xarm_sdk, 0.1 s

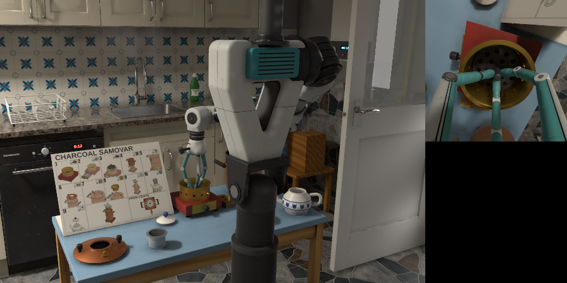R 623 -188 93, 3 2 -100, 95 -30 2, 8, tips 0 -9 199, 11 8 199, -7 5 199. Base. Camera -771 621 698, 82 -52 -25, -54 -84 1
arm.set_servo_cartesian([623.3, -187.8, 93.2, 178.7, -1.5, 72.8])
arm.set_gripper_position(39)
arm.move_thumb(0.0, -9.1, 198.9)
arm.move_index(10.8, 7.6, 199.2)
arm.move_middle(-7.4, 5.0, 199.2)
base.move(0.0, 0.0, 0.0)

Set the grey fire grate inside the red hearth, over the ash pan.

arm.set_servo_cartesian([622.9, -188.2, 91.8, 178.7, -1.5, 72.8])
arm.set_gripper_position(49)
arm.move_thumb(0.0, -10.1, 198.9)
arm.move_index(12.3, 8.4, 199.3)
arm.move_middle(-7.9, 5.0, 198.8)
base.move(0.0, -0.2, 0.0)
